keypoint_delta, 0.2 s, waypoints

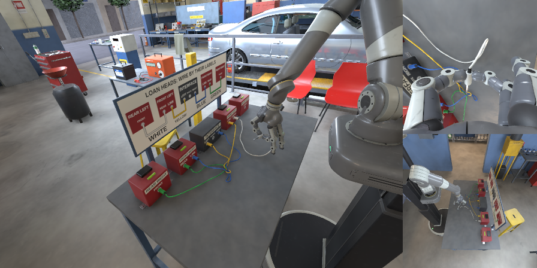R 255 557 725, -13 99 11, 58 16 -80, 8, tips 0 -18 157, 30 98 176, 0 13 160, -30 94 176. Base. Camera 679, -5 58 81, 100 8 0

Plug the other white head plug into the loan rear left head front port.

R528497536506499508491498519t500509495i500500500m500484491r500500500 B500500500
